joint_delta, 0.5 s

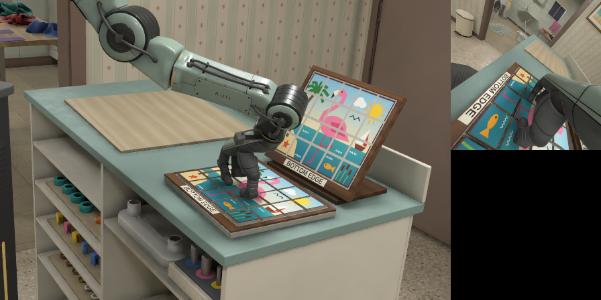R joints 80 34 44 27 -104 -132, 241 -463 22, 0 1 -100, 60 80 1, 27, tips 22 25 129, 22 88 131, 8 54 76, -14 52 68. Torso joints 818. Base. Camera -1005 -925 611, 87 35 -35, 39 -92 7

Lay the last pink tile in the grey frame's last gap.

R500497501498507502503t500498500i499502500m500500500r500500500 B500500500
